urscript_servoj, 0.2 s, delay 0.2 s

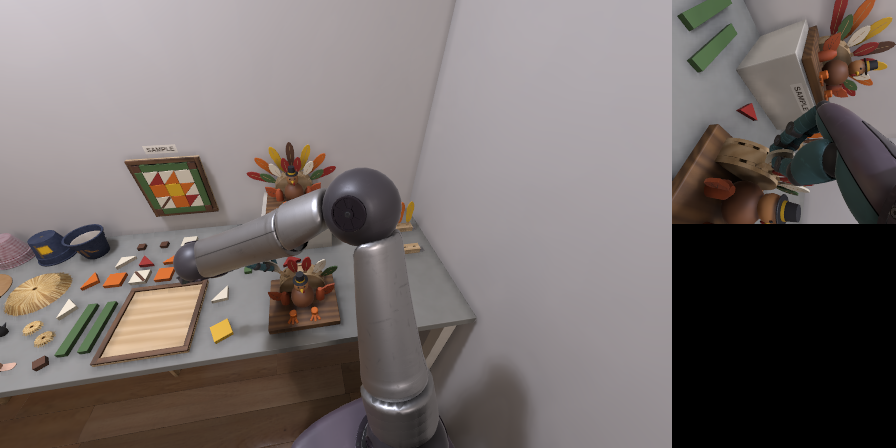R joints -2 33 47 98 -77 83 79, 514 144 147, -6 -54 -84, 97 -23 8, 0, tips 15 39 124, 25 52 126, 6 54 125, -10 42 56, -22 42 51. Torso joints 546. Base. Head -20 40. Camera 22 126 681, 72 -26 -64, -34 -94 0
servoj([-0.0385, 0.5811, 0.8225, 1.7189, -1.3473, 1.4419, 1.3867])
rq_move(255)
set_thumb([0.015, 0.039, 0.124])
set_index([0.025, 0.052, 0.126])
set_middle([0.006, 0.054, 0.125])
set_ring([-0.010, 0.042, 0.056])
set_little([-0.022, 0.042, 0.051])
set_torso([0.546])
set_base([0.000, 0.000, 0.0000])
set_head([-0.3416, 0.6971])

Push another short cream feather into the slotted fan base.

servoj([-0.0245, 0.5827, 0.8119, 1.7498, -1.3598, 1.4162, 1.4090])
set_thumb([0.019, 0.056, 0.118])
set_index([0.021, 0.042, 0.122])
set_middle([0.006, 0.046, 0.121])
set_ring([-0.010, 0.043, 0.056])
set_little([-0.021, 0.041, 0.051])
set_head([-0.3388, 0.6985])
